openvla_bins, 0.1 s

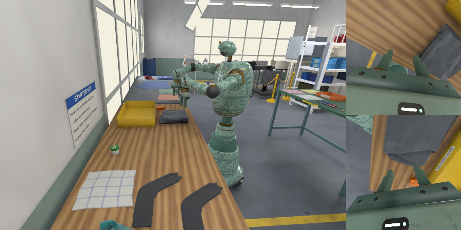R 37 -214 1926, -3 94 35, -80 19 -57, 55. L 85 -76 1556, -9 94 32, -40 -33 86, 55. Base. Camera 1518, 2 -93 -36

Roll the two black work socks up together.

128 128 128 128 128 128 127 128 128 128 128 128 128 128 126 142 127
